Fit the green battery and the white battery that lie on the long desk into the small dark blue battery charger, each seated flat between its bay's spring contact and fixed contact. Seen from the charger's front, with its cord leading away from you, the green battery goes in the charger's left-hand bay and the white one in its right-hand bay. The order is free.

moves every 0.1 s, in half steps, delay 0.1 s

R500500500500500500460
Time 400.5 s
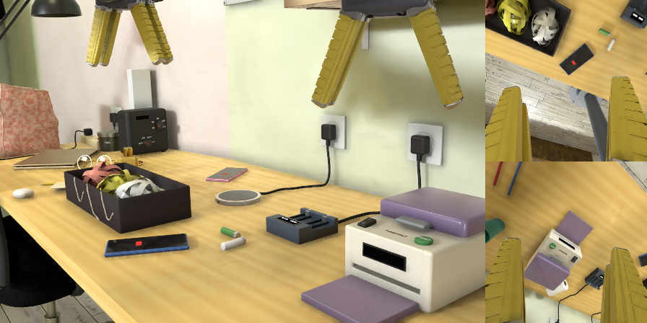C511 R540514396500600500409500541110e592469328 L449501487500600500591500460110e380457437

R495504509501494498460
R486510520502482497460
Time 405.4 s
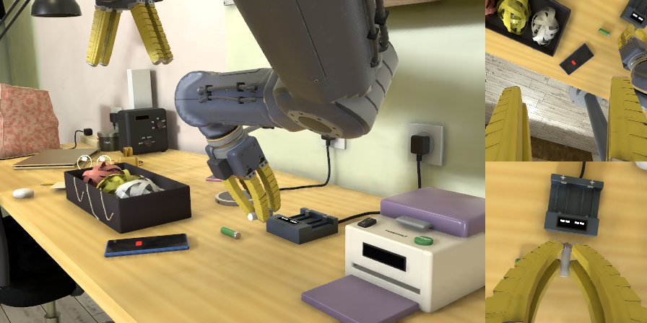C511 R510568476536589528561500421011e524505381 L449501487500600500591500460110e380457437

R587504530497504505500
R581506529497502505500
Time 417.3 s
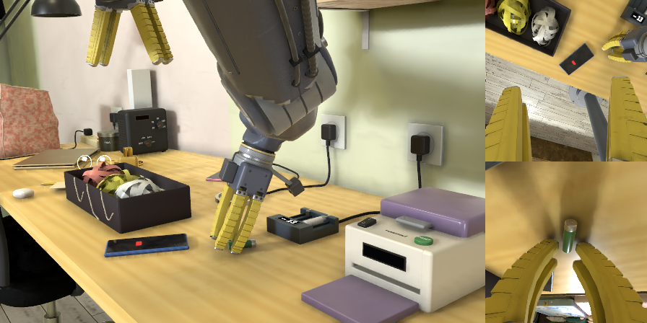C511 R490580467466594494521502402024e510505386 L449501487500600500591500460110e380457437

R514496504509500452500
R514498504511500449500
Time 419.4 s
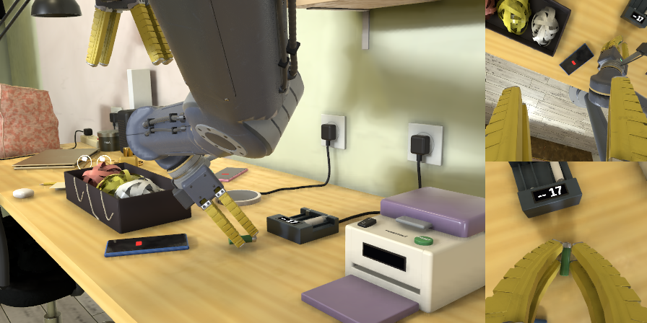C511 R499577469557581514523500403011e502510384 L449501487500600500591500460110e380457437

R561462559500472512500
R572488570502468513500
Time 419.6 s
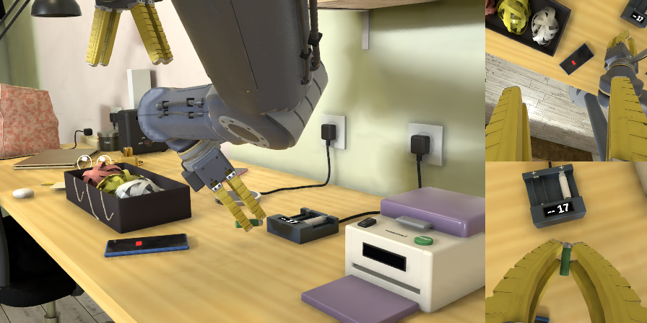C511 R503569473553583518531501405011e509507385 L449501487500600500591500460110e380457437

R578502573503468511500
R575506570504470509500
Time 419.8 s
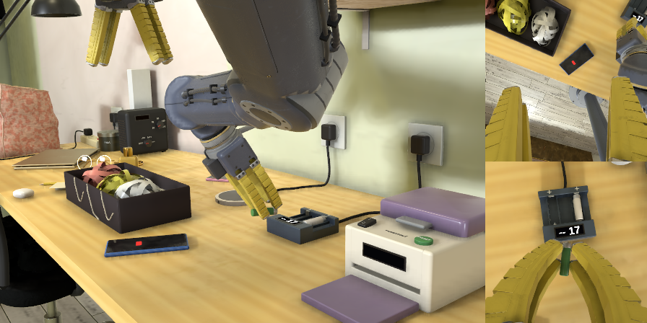C511 R509567478548585523539503408011e513503386 L449501487500600500591500460110e380457437

R559506558505474507500
R543504541507482504500
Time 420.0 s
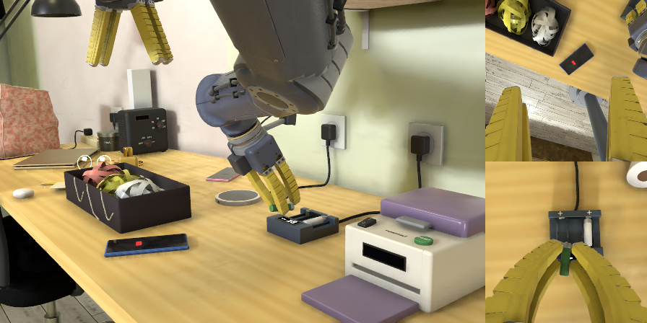C511 R519568488540586530551505414011e514498388 L449501487500600500591500460110e380457437

R522502522503490502500
R506502506502496501500
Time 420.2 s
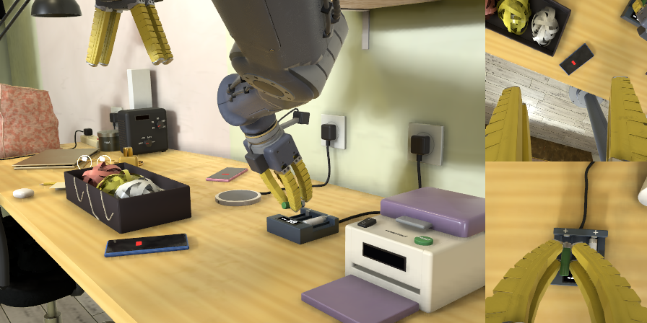C511 R523568492537587533556507418011e513496390 L449501487500600500591500460110e380457437

hold
hold
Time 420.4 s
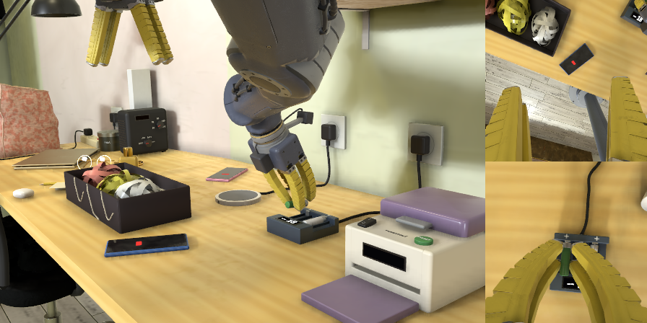C511 R525568494536587535559509419011e513495390 L449501487500600500591500460110e380457437

R500508500
R498514499
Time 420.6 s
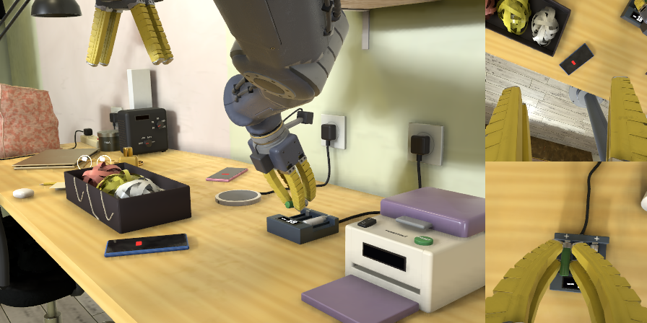C511 R525568494536586535559509419011e513496390 L449501487500600500591500460110e380457437

R498514499
R500512500
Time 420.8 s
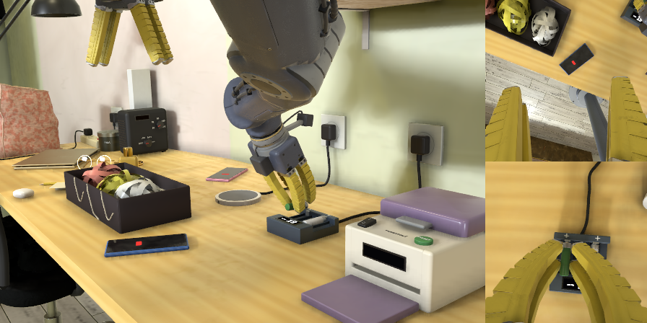C511 R525570494536586535559509419011e512496390 L449501487500600500591500460110e380457437

R502508501
R503504502
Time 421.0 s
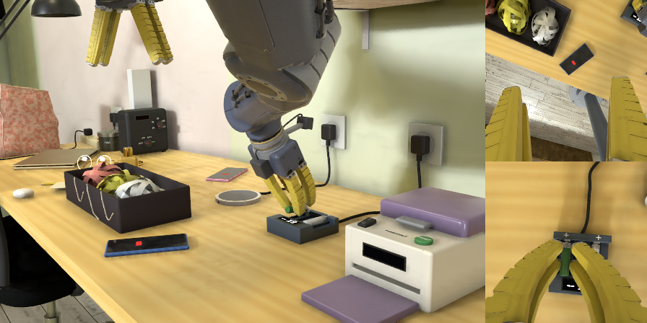C511 R525571494536586535559509419011e511496390 L449501487500600500591500460110e380457437

R505500503
R505500503501500498500
